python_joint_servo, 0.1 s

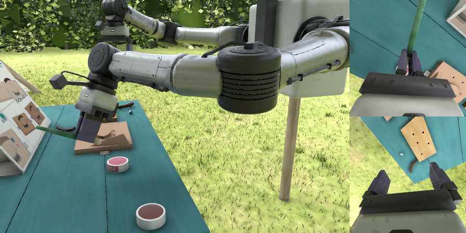R joints 91 51 -73 94 -85 101 -24, 555 -297 238, 6 13 -99, 92 -38 1, 94. L joints 82 32 -83 87 -123 89 76, 655 203 103, 39 22 -89, 40 -91 -6, 8. Torso joints 252. Base. Camera 601 846 330, -22 -93 -29, -97 24 -1
right.servo_j([1.595, 0.891, -1.266, 1.637, -1.480, 1.763, -0.411])
right.gripper.move(0.094)
left.servo_j([1.438, 0.566, -1.454, 1.513, -2.148, 1.557, 1.333])
left.gripper.move(0.008)
torso.move(0.252)
base.move(0.000, 0.000, 0.000)

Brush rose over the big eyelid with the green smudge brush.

left.servo_j([1.445, 0.561, -1.515, 1.639, -2.299, 1.590, 1.518])
left.gripper.move(0.000)
